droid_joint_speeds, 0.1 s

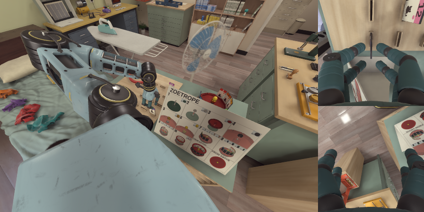R joints 128 54 -106 110 -65 97 144, 418 -215 355, 0 0 -100, 0 100 0, 112, tips 19 -66 131, 19 66 131, -19 66 131, -19 -66 131. L joints 65 118 -89 139 -99 67 49, 248 408 124, 0 0 -100, 90 44 0, 17, tips 18 17 131, 19 -17 131, -19 -17 131, -19 17 131. Torso joints 753. Base. Head 59 54. Camera 90 63 624, 30 50 -81, 85 -52 0

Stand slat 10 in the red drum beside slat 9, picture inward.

[0.00, 0.00, 0.00, 0.00, 0.00, 0.00, 0.00, 0.00, 0.000, 0.000, 0.000, 0.000, 0.000, 0.000, 0.000, 0.000, 0.000, 0.000, 0.000, 0.000, -0.11, -0.13, -0.19, -0.09, -0.21, -0.21, 0.08, 0.84, 0.000, 0.000, 0.000, 0.000, 0.000, 0.000, 0.000, 0.000, 0.000, 0.000, 0.000, 0.000, 0.000, 0.000, 0.000, 0.00, 0.00, 0.00]
